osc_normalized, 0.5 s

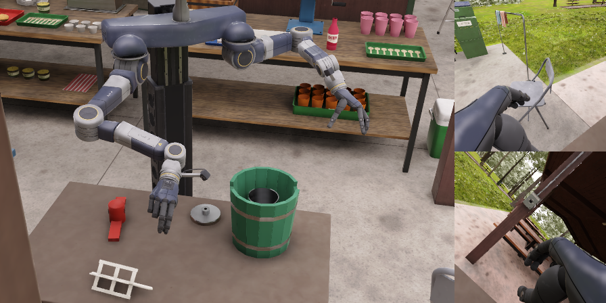R 684 -301 215, 43 -37 -82, 77 -33 55, 34, tips 15 22 125, 23 71 125, 6 71 125, -10 40 66, -22 39 60. L 508 433 303, 40 -38 -84, -72 -69 -3, 96, tips 15 12 123, 21 -106 124, 4 -106 125, -13 -107 122, -28 -104 102. Base. Camera 1901 -690 1236, -77 37 -51, 42 91 3

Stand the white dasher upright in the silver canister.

[0.050, -0.238, -0.617, -0.007, -0.172, -0.372, 0.29, 0.000, 0.000, 0.000, 0.000, 0.000, 0.000, 0.000, 0.000, 0.000, 0.000, 0.000, 0.000, 0.000, 0.000, 0.000, 0.000, 0.000, 0.000, 0.000, 0.000, 0.000, -1.00, 0.000, 0.000, 0.000, 0.000, 0.000, 0.000, 0.000, 0.000, 0.000, 0.000, 0.000, 0.000, 0.000, 0.000, 0.000, 0.000, 0.000, 0.000]
